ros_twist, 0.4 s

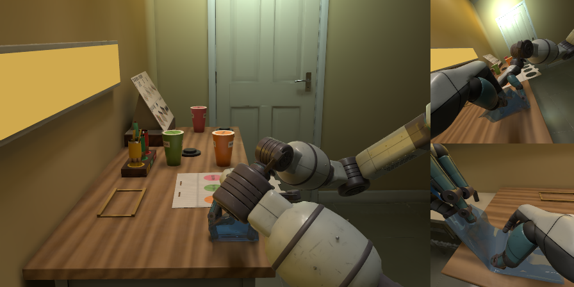R 769 -49 869, 2 57 -82, 100 -3 1, 47, tips 24 12 154, 21 104 155, 9 55 93. L 755 22 961, -4 -52 -85, -20 84 -50, 0, tips 21 -49 154, 24 -68 156, 9 -56 79. Base. Camera 802 932 1359, 1 -97 -25, -100 -1 -1

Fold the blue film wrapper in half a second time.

right_twist: {linear: {x: 0.000, y: 0.000, z: 0.000}, angular: {x: 0.00, y: 0.00, z: 0.00}}
right_gripper: {position: 0.049}
right_thumb: {thumb_x: 0.000, thumb_y: 0.000, thumb_z: 0.000}
right_index: {index_x: 0.000, index_y: 0.000, index_z: 0.000}
right_middle: {middle_x: 0.000, middle_y: 0.000, middle_z: 0.000}
left_twist: {linear: {x: -0.007, y: -0.126, z: 0.046}, angular: {x: 0.69, y: 0.02, z: 0.11}}
left_gripper: {position: 0.000}
left_thumb: {thumb_x: 0.000, thumb_y: 0.000, thumb_z: 0.000}
left_index: {index_x: 0.000, index_y: 0.000, index_z: 0.000}
left_middle: {middle_x: 0.000, middle_y: 0.000, middle_z: 0.000}
cmd_vel: {linear: {x: 0.000, y: 0.000}, angular: {z: 0.000}}
